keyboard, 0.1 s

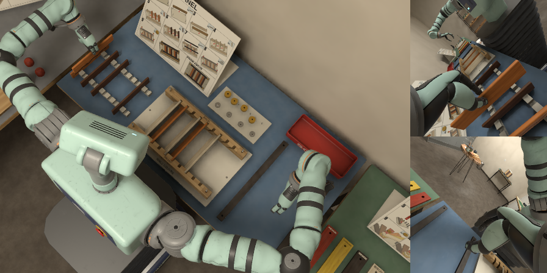R 309 1256 202, 0 100 0, -67 0 -75, 35, tips 13 15 104, 18 63 105, 3 63 106. L -352 1334 777, 4 100 -3, -74 5 67, 0, tips 13 -31 105, 13 -47 106, 5 -36 56. Base. Camera 2305, 5 95 32, 100 -5 0

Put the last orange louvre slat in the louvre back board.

L> d17 r2 s15 i1 j1
